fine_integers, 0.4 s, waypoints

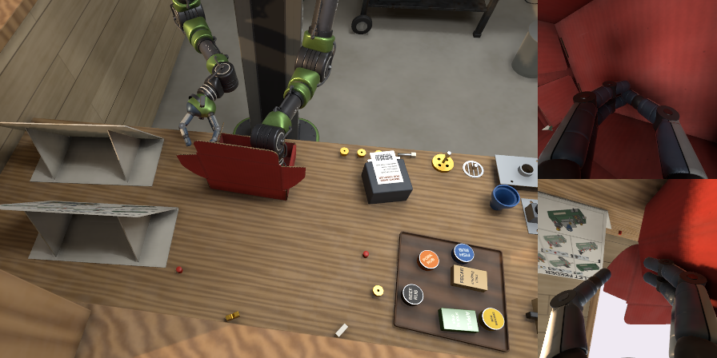R 489 -167 136, 94 5 -33, -15 95 -29, 45, tips 0 -32 146, 12 31 147, -12 30 147. L 540 -1 16, -13 -49 -86, 32 80 -50, 0, tips 0 0 143, 12 -5 146, -12 -5 146. Base. Camera 1144 141 1057, -50 -8 -86, -8 100 -4
48896,-16695,13589,-3435,18766,-1786,4510,0,-3195,14580,1152,3064,14703,-1151,2985,14682,53991,-101,1569,-5447,-29447,8128,0,0,31,14303,1152,-474,14567,-1151,-540,14614,0,0,0

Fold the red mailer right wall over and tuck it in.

48183,-14395,13052,-1202,19634,-246,1253,0,-1871,14218,1151,2040,14437,-1152,1957,14441,53862,-162,750,-5435,-29504,8045,0,0,40,14320,1152,153,14453,-1151,-110,14436,-1,-1,0
